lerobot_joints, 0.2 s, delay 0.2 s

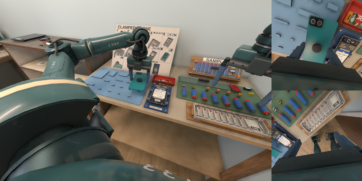R joints 111 3 -91 67 -71 99 -114, 479 38 174, 0 0 -100, 0 -100 0, 110. L joints 96 76 -86 106 -86 99 -116, 409 395 70, 1 0 -100, 55 -83 0, 75. Torso joints 244. Base. Head 48 40. Camera 86 63 382, 51 57 -64, 74 -67 0
{"right_j1.pos": 111.2, "right_j2.pos": 2.6, "right_j3.pos": -90.5, "right_j4.pos": 66.8, "right_j5.pos": -70.6, "right_j6.pos": 98.6, "right_j7.pos": -114.4, "right_grip.pos": 100, "left_j1.pos": 95.5, "left_j2.pos": 76.4, "left_j3.pos": -85.6, "left_j4.pos": 106.2, "left_j5.pos": -86.3, "left_j6.pos": 98.8, "left_j7.pos": -116.3, "left_grip.pos": 68, "t1.pos": 244.0, "forward.pos": 0.0, "left.pos": 0.0, "turn_left.pos": 0.0, "pan.pos": 48.1, "tilt.pos": 40.1}

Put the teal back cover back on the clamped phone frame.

{"right_j1.pos": 111.4, "right_j2.pos": 2.5, "right_j3.pos": -90.4, "right_j4.pos": 66.5, "right_j5.pos": -70.4, "right_j6.pos": 98.9, "right_j7.pos": -114.5, "right_grip.pos": 100, "left_j1.pos": 96.7, "left_j2.pos": 62.7, "left_j3.pos": -87.5, "left_j4.pos": 106.2, "left_j5.pos": -84.8, "left_j6.pos": 97.1, "left_j7.pos": -107.1, "left_grip.pos": 59, "t1.pos": 242.1, "forward.pos": -0.1, "left.pos": 0.0, "turn_left.pos": 0.0, "pan.pos": 48.0, "tilt.pos": 40.1}
